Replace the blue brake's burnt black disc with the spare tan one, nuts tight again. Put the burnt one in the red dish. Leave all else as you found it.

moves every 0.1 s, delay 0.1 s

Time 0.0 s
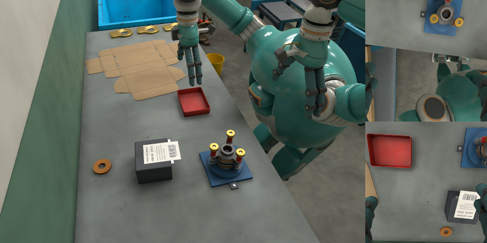C544 R498611426500600499531499405126t500425646i512574647m488574647e502569498 L561597374500600501468499595126t500575645i512426647m488426647e624566344

hold
B496503504
B486510513
B476517523
B470520528
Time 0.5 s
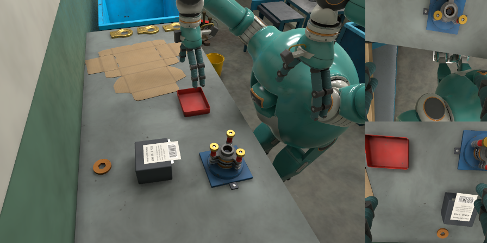C544 R502612422500600499534499406126t500425646i512574647m488574647e505569496 L566597372501600501466500594126t500575645i512426647m488426647e629566344

B473518525
B484511515
hold
hold
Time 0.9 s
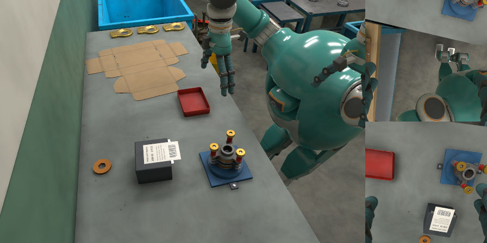C544 R518611412499600499540500408126t500425646i512574647m488574647e515569485 L586597367500600501460499592126t500575645i512426647m488426647e650566342

hold
hold
hold
hold
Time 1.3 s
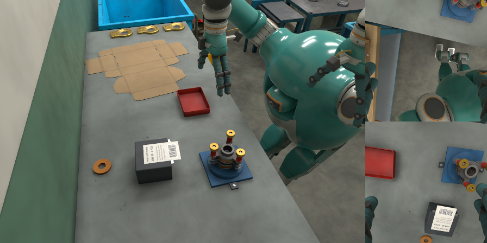C544 R516611413500600499539499408126t500425646i512574647m488574647e514569486 L584597367500600501460499592126t500575645i512426647m488426647e649566343

hold
R497500508 L494500501t500496500i500504500m500504500
R496500518 L490500502t500488500i500512500m500512500e491496501
R492500531 L489500503t500488500i500512500m500512500e489497499
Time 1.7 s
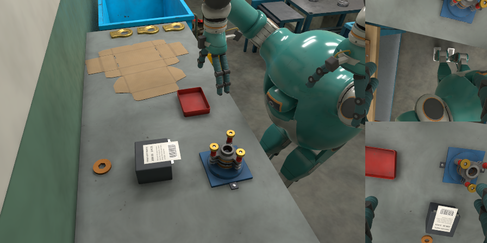C544 R515611415500600499539499408126t500425646i512574647m488574647e514569487 L582597367500600501460499592126t500573646i512428647m488428647e648565343

R489500541 L490500502t500490500i500511500m500511500e491497500
R488500546 L494500501t500493500i500511500m500511500e495498501
R488500548 L498500501t500494500i500511500m500511500e498500500
R488500549 Lt500494500i500511500m500511500
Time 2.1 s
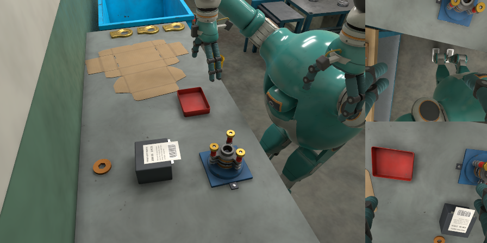C544 R511611433499600499539499408126t500425646i512574647m488574647e512571503 L579597368500600501460499592100t500560646i512443647m488443647e645564343

R488499549 Lt500494500i500504500m500504500
R487499549e507510543 Lt500493500i500504500m500504500
R487500548e509511542 Lt500498500
R488500546e510512538 Lt500488500i500514499m500514499
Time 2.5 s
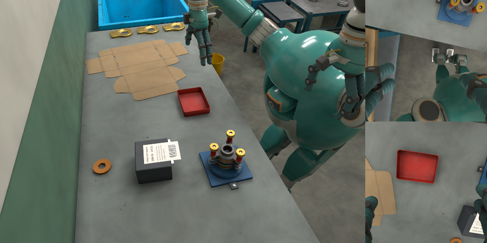C544 R505611455500600499539499408126t500425646i512574647m488574647e514576523 L579597368500600501460499592085t500553646i512451647m488451647e645564343

R489500542e510512533 Lt500498500i500501500m500501500
R492500531e508509523 Lt500493500i500505500m500505500
R495500520 Lt500502499i500494500m500494500
R497500510
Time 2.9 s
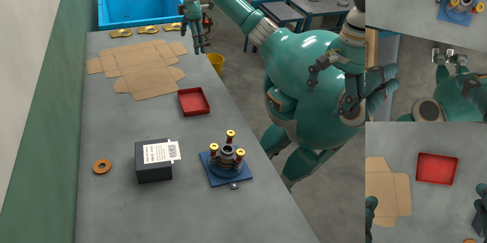C544 R501611471499600499539499408126t500425646i512574647m488574647e518581538 L579597368500600501460499592074t500547646i512456647m488456647e645564343

hold
hold
hold
hold
L500500497
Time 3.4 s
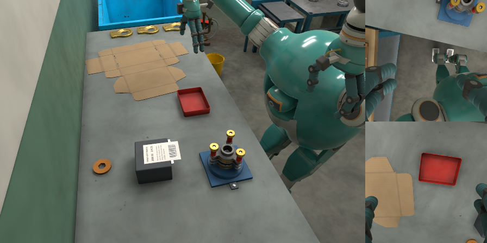C544 R501611473499600499539500408126t500425646i512574647m488574647e519582540 L579597368500600501460499592079t500549645i512452647m488452647e645564343

L501500494501501502500
L501500490503502503500e506508492
L501500485504503504500e508510491
L501501482504504505500e509514487
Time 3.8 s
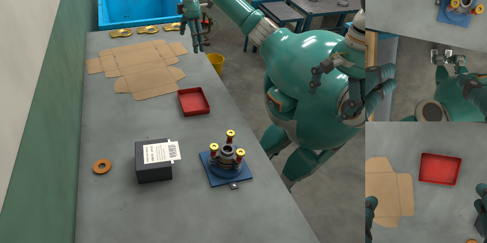C544 R501611473499600499539500408126t500425646i512574647m488574647e519582539 L579597365497600504462495592080t500549645i512452647m488452647e646566341

L501503480504504506500e508518483
L499505477505506506500e507522481
L498507476506508506500e504525479
L496510476506509506500e501528478
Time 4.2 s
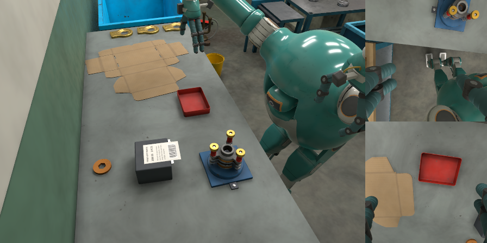C544 R501611473500600499539500408126t500425646i512574647m488574647e519582540 L579599356489599512471485594080t500549645i512452647m488452647e649574334

L492514477506511507500e498530477
L488517479506513507500e493531476
L484519483505515506500e486531477
L480521489504517506500e479531478
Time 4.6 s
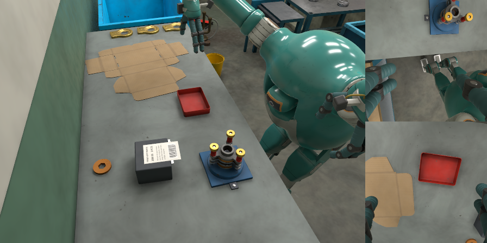C544 R501611473499600499539500408126t500425646i512574647m488574647e519582539 L574605346482595525490473596080t500549645i512452647m488452647e648587323

L475523494503519506500e472531479
L471522501502522505500e467526482
L468522507501523504500e461521486
L466520514498524504500e457517490
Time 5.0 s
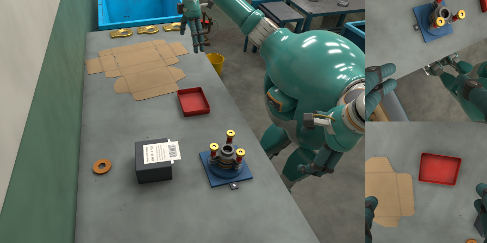C544 R501611473499600499539500408126t500425646i512574647m488574647e519582539 L563615345484592535523469592080t500549645i512452647m488452647e636601314

L466519519496525504500e455510495
L467516524495525504500e455506499
L468514527494525503500e455501503
L470512529492524503500e455493508
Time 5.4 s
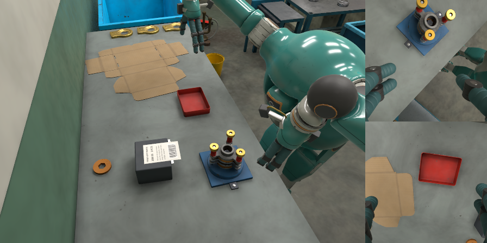C544 R501611473499600499539500408126t500425646i512574647m488574647e518582539 L548623354492594534557476578080t500549645i512452647m488452647e616606311

R500500500 L473510530491523503500e459490511
L477508529490522502500e461487514
L481506526489521502500e466486515
L483504524489519502500e471484516
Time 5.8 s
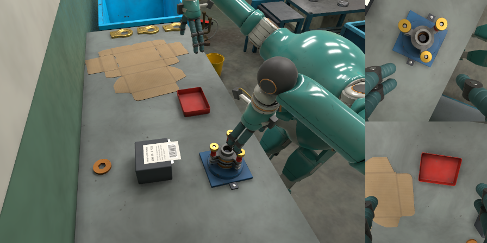C544 R501611473499600500539500408126t500425646i512574647m488574647e518582539 L537627366499598521582489556080t500549645i512452647m488452647e597602316

L486505521490516501500e474487516
L489503518491514501500e479487515
L491502514492512501500e485487513
L494501511493509501500e488490511
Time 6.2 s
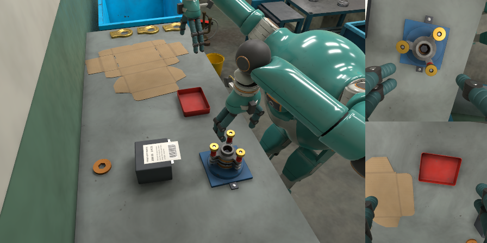C544 R501611473499600499539500408126t500425646i512574647m488574647e518582539 L531629375501600507594497535080t500549645i512452647m488452647e585595324

L496501508495506501500e492493508
L497500505497504501500e497495504
L499501502499502500500
L500500500
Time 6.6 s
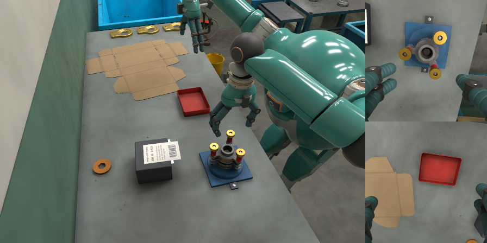C544 R501611473499600499539500408126t500425646i512574647m488574647e518582539 L530629378500600500596500527080t500549645i512452647m488452647e581592328

hold
hold
L502503498500509500500t500497500i500502500m500502500
L505507496500520500500t500488500i500510500m500510500
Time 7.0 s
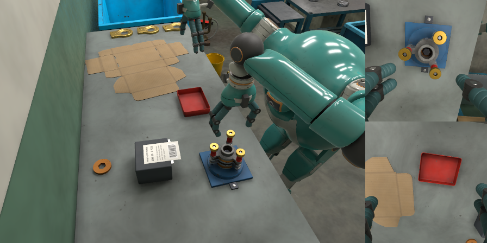C544 R501611473499600499539500408126t500425646i512574647m488574647e518582539 L530629378500600500597500525080t500549645i512452647m488452647e581592328

L509512492500532500500t500487500i500512500m500512500
L512517490500542500500i500512500m500512500e513513487
L513518490500544500500t500489500i500512500m500512500
L511518491500540500500t500493500i500508500m500508500
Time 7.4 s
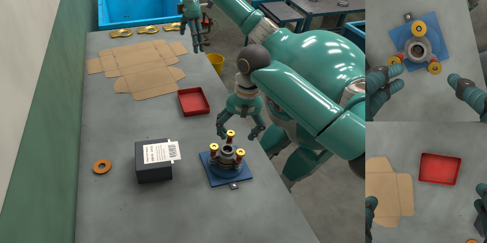C544 R501611473499600499539500408126t500425646i512574647m488574647e518582539 L534635374500600500596500473056t500537645i512464647m488464647e584596324

L508518493499531499500t500490499i500507499m500507499
L505517496499522499500t500498500i500503500m500503500
L503517498500512500500t500493499i500506499m500506499
L502518499t500482495i500515497m500515497
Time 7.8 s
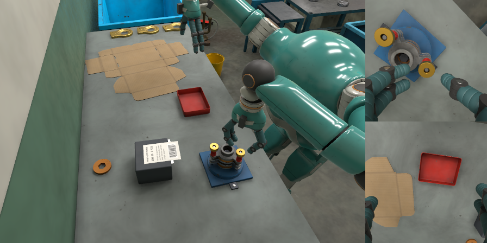C544 R501611473499600499539500408126t500425646i512574647m488574647e519582539 L537643371500600500577500436040t500528645i512471646m488471646e587602320

L500515500500501500500t500494500i500506500m500506500
L500512500t500492501i500510501m500510501
L500507500t500497500i500503500m500503500
Lt500498500i500501500m500501500
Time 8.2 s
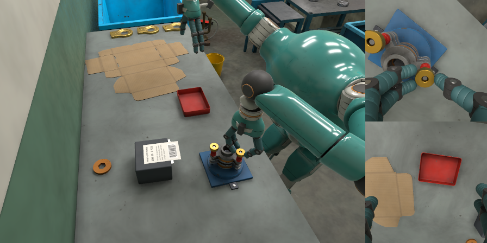C544 R501611473499600499539500408126t500425646i512574647m488574647e518582539 L538649371500600500575500434021t500519645i512481646m488481646e588605319

Lt500494498i500503499m500504499
Lt500493498i500504499m500505499
Lt500492498i500505499m500506499
Lt500492498i500505499
Lt500491497m500506498
Lt500490497i500506499m500507498
L499500500500498500500t500489496i500507498m500508497e501495501
L499500499500485500500t500488496m500509497
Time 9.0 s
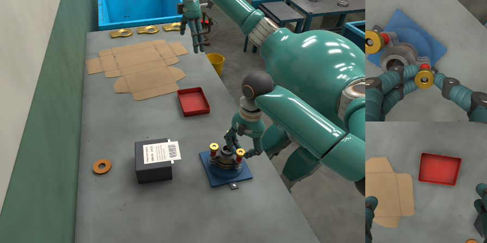C544 R501611473499600499539500408126t500425646i512574647m488574647e519582539 L538649371500600500576500434018t500518645i512483646m488482646e588606319

L499500498500470500500
L500501498501463500500t500487495i500509497m500510497
L500501499501461501500
L500500501500460501500t500485494i500510496m500511496
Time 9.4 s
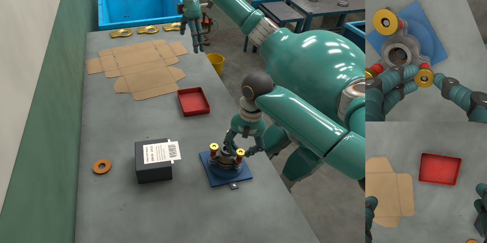C544 R501611473499600499539500408126t500425646i512574647m488574647e518582539 L538649371500600501596500473017t500517645i512483646m488483646e589604319

L499500502500463500500e501493501
L499500500500477500500t500484493m500513495
L500500499500491500500t500483493m500515495
L500500498t500482492i500508497m500516494
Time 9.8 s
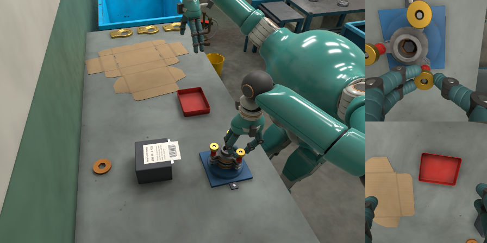C544 R501611473499600499539500408126t500425646i512574647m488574647e519582539 L538649372500600500599500515016t500517645i512486645m488481646e589602319

hold
L500500498500496500500t500481491i500508497m500518493
L500500498500476500500
L500500498500454500500t500479490i500509497m500519493
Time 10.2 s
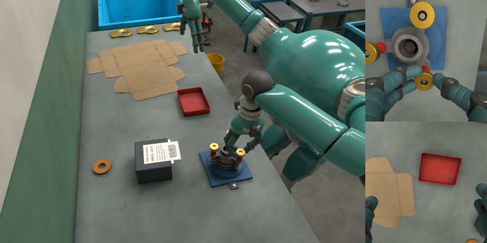C544 R501611473499600499539500408126t500425646i512574647m488574647e518582539 L537649373500600501597500522015t500516644i512487645m488481646e589602319

L500500497500444500500m500521492e502494501
L500500497500441500500t500479490m500523491
L501500496500441500500t500478489m500526489e504491501
L502499496500441500500i500502499m500529488e504491501
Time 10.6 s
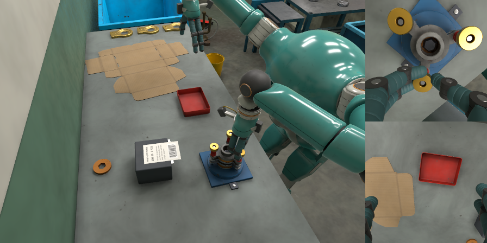C544 R501611473500600499539500408126t500425646i512574647m488574647e519582539 L536650373499600500550500587010t500514644i512494643m488478647e589600320

L504499496500441499500t500478488i500498501m500531487e503493501
L505500497501441499500t500477488i500494504m500533486e504493501
L505500498501441500500t500476487i500490506m500535485e505494500
L505500498500441500500t500476486i500488506m500536483e504493501
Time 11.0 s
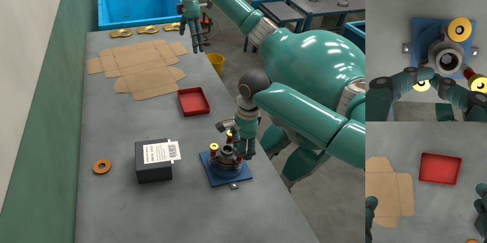C544 R501611473500600499539500408126t500425646i512574647m488574647e518582539 L535649372499600500465499594005t500512643i512503639m488477647e590596321

L505500498500441499500i500485507m500531487e503493501
L505499497501442499500t500479489i500479509m500529488e504493501
L505499496501442500500t500482491i500475510m500527489
L506500495500441500500t500487494i500491504m500522493
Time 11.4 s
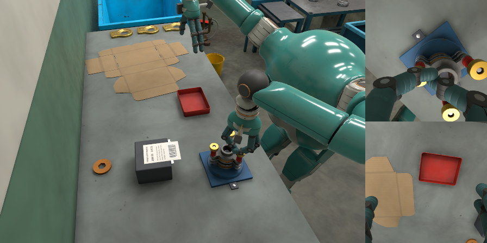C544 R501611473500600499539499408126t500425646i512574647m488574647e519581539 L535649373499600501406499533000t500508642i512506638m488479647e590593322

L507500494500441499500t500490496m500518494
L507502493500441499500t500495499i500489506m500508499e506492501
L506505494500442498500t500498500i500490505m500498502
L507505494500442498500t500510504i500484507m500490504
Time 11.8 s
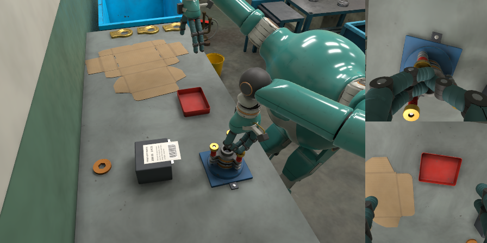C544 R501611473500600499539500408126t500425646i512574647m488574647e519582539 L535648373498600500414498448000t500507642i512502640m488495643e592590322

L508506494500443498500t500511504m500491503
L508507496501464498500t500512505i500487506
L506507498501487498500t500511504i500486506
L504508499500498498500t500510504i500486506m500499501
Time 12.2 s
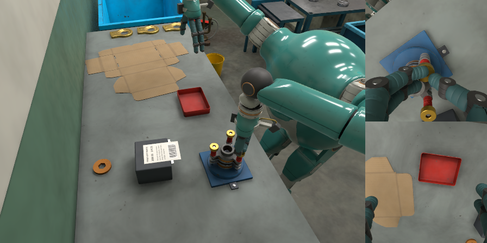C544 R501611473499600499539500408126t500425646i512574647m488574647e518582539 L536647371498600500463500407005t500513645i512495642m488487646e593589322

Li500484507
Lt500499500i500482508
L500500499500500500500t500495498i500479508
Lt500494498i500477509
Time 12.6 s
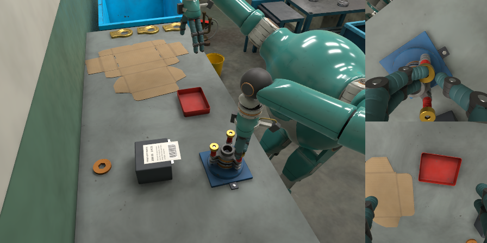C544 R501611473499600499539500408126t500425646i512574647m488574647e518582539 L536647371499600500464500407013t500520647i512495642m488486647e593589322

Li500478508
Li500479507
Li500479506
Lt500505500i500472505m500494500
L502502502500504500500t500512500i500463503m500488500
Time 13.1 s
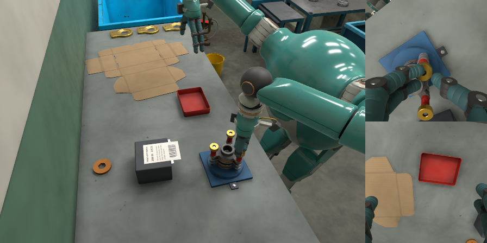C544 R501611473499600499539500408126t500425646i512574647m488574647e518582539 L536646371499600500464499407010t500515646i512489646m488486647e593588323

L502500502500508500500i500460502
L501501502500511500500i500473500
R500500500 L500499501500513500500i500506498
L501499500500514499500i500518498
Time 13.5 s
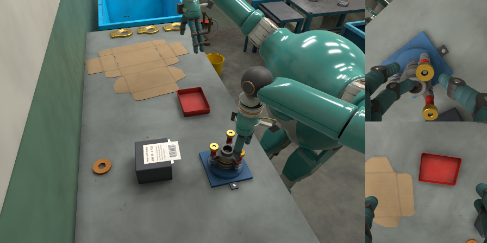C544 R501611473499600499539500408126t500425646i512574647m488574647e518582539 L536646371499600500455499411044t500526646i512454649m488475647e593589322

L500499500500514499500i500518499
L500500500500514500500i500511499
L500500500500513500500
L500500500500513500500
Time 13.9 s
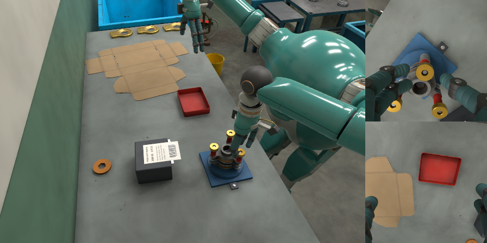C544 R501611473499600499539500408126t500425646i512574647m488574647e518582539 L536646371499600500437500422037t500527646i512472647m488474647e593590322

L500500500500515500500
L500500500500519500500
L500499500500526500500e501501499
L501499500500538500500
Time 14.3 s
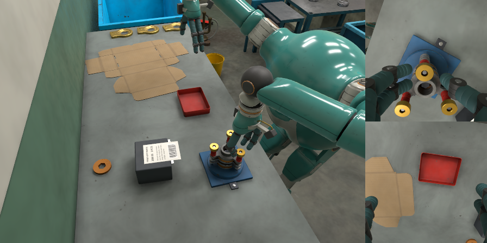C544 R501611473499600499539500408126t500425646i512574647m488574647e518582539 L536646371499600501420500440036t500527646i512474647m488474647e593591322

L501500500500548499500
L501500500500552499500e496505500
L500500500500554500500
L500500500500555500500
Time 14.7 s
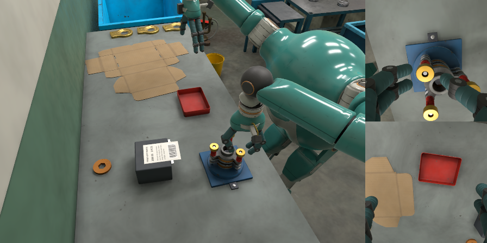C544 R501611473499600499539500408126t500425646i512574647m488574647e518582539 L537646371500600501400500503036t500527646i512474647m488474647e592593321

L501500500499555500500e497506499
L500499500499555500500
L500500501500556500500
L501500501500555500500e497505500
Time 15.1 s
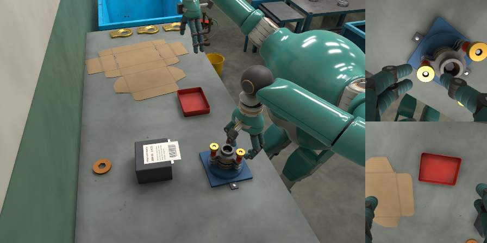C544 R501611473499600499539500408126t500425646i512574647m488574647e518582539 L537645371501600501435500576036t500527646i512474647m488474647e591595321

L501500500500555500500
L501500500500555500500
L500500500500555500500e497505500
L500500500499555500500
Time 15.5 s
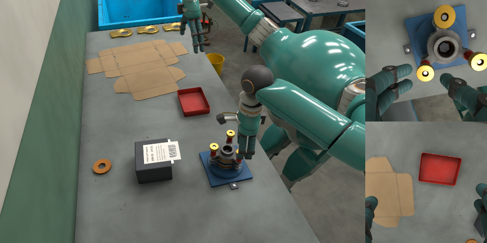C544 R501611473499600499539500408126t500425646i512574647m488574647e518582539 L537645372501600501513499599036t500527646i512474647m488474647e590599320

L501500500499555500500
L501500501500556500500e498507499
L501499501500556499500
L501500500500555499500
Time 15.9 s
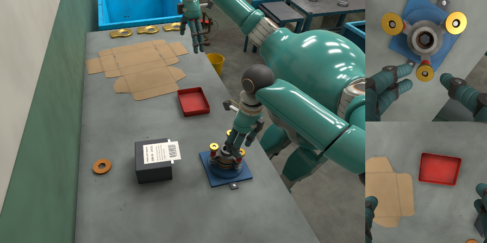C544 R501611473499600499539500408126t500425646i512574647m488574647e518582539 L537645372500600500583500556036t500527646i512474647m488474647e589601320

L500500500500554500500e499505499
L500500500500552500500
L501499500500547500500
L501500500500535500500
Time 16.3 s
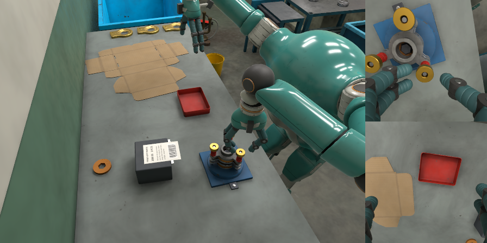C544 R501611473499600499539500408126t500425646i512574647m488574647e518582539 L538645372500600500597500478036t500527646i512474647m488474647e588604319

L500500500500522500500
L500500500500510500500
hold
hold
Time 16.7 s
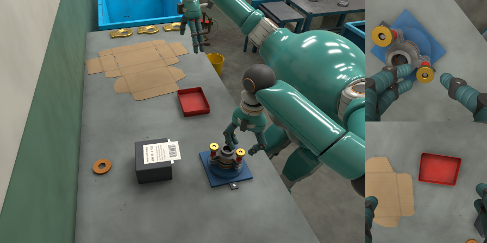C544 R501611473499600499539500408126t500425646i512574647m488574647e518582539 L538645372500600500583500444036t500527646i512474647m488474647e587606319

L500501499
L499502498
L500505498
L500509499t500495500i500505500m500505500e502499500
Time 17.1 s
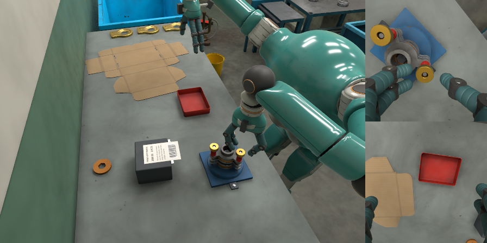C544 R501611473499600499539500408126t500425646i512574647m488574647e518582539 L538646371500600500583500444036t500527646i512474647m488474647e587606319

L500510500t500488500i500512500m500512500e501501499
L500508500t500490497i500507498m500508498
L500505500t500498500i500503500m500503500
Lt500497499i500502499m500503499
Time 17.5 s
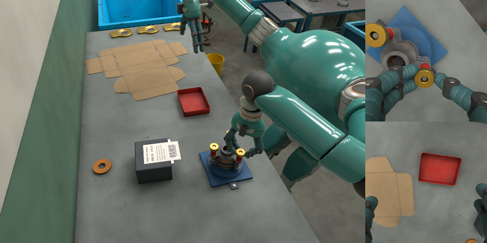C544 R501611473499600499539500408126t500425646i512574647m488574647e519581539 L538649371500600500583500444020t500518645i512482646m488481646e588607319

Lt500483494i500513496m500514496
Lt500470485i500524490m500524490
Lt500470483i500525489m500526488
Lt500473486i500522491m500524490
Lt500476488i500519492m500522491
hold
L500500500499498500500
